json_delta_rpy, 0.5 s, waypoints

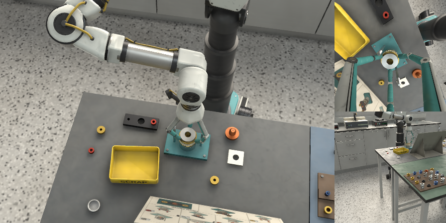R 372 -6 866, 0 0 -100, -63 77 0, 55, tips 0 -34 199, 29 17 200, -30 17 200. Base. Camera 941 133 2065, -46 -17 -87, -33 94 -1

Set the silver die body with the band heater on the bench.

{"arm": {"position": {"x": 0.0, "y": 0.1, "z": 0.3}, "rotation": {"roll": 0.3, "pitch": 0.2, "yaw": 0.0}, "grip": 0.18, "thumb": {"thumb_x": 0.0, "thumb_y": 33.0, "thumb_z": -9.8}, "index": {"index_x": -40.6, "index_y": -23.1, "index_z": -15.5}, "middle": {"middle_x": 40.5, "middle_y": -23.5, "middle_z": -15.7}}, "base": {"forward": 0.6, "left": -0.2, "turn_left": 0.0}}
